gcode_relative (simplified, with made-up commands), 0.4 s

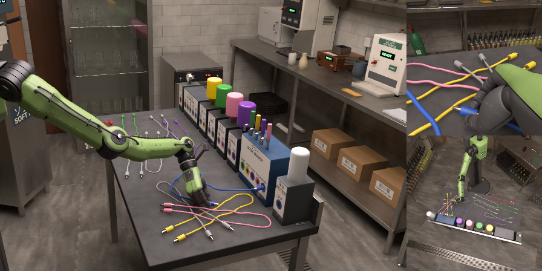R 320 -712 14, 13 -51 -85, -98 -18 -4, 2, tips 15 34 124, 16 59 125, 7 44 69, -10 40 60. Base. Camera -840 -1041 845, 86 27 -42, 31 -95 4

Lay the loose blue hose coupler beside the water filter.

G91 G1 X2.6 Y-2.7 Z19.3 A-0.7 B1.2 C-0.1 S0.4
M100 (middle) 0.1 0.1 -2.9
M100 (ring) 0.0 1.1 -3.8
